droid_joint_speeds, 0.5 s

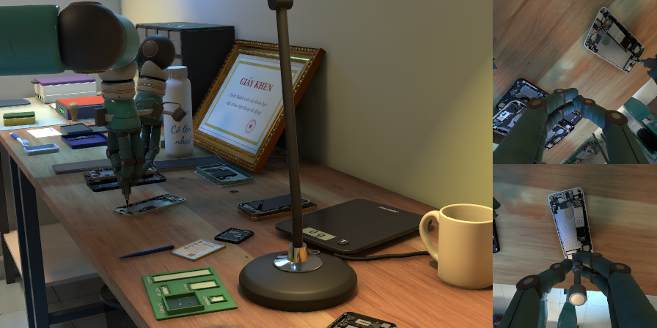R joints 108 51 -79 101 90 -83 155, 499 -82 67, 0 -1 -100, 15 -99 1, 5, tips 0 -11 145, 12 10 146, -12 11 146. L joints 102 33 -65 59 -84 96 -91, 564 48 53, -28 -13 -95, -70 -65 29, 0, tips 0 5 145, 12 -3 147, -12 -5 146. Torso joints 384. Base. Camera 172 -1256 391, 43 87 -25, 90 -45 -2

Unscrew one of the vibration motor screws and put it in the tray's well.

[-0.01, -0.01, -0.01, -0.01, -0.01, 0.01, 0.00, 1.00, 0.000, 0.000, 0.000, 0.000, 0.000, 0.000, 0.000, 0.000, 0.000, 0.00, 0.00, 0.00, 0.00, 0.00, 0.00, 0.00, 1.00, 0.000, 0.000, 0.000, 0.000, 0.000, 0.000, 0.000, 0.000, 0.000, 0.000, 0.000, 0.000, 0.000]
